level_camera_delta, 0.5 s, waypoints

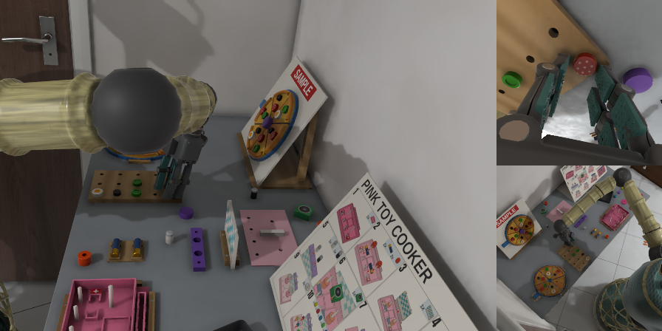R -125 645 970, -24 95 -19, 62 0 -79, 35. Camera 683, 6 50 86, 99 -11 0

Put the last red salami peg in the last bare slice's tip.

R501501500500500500485
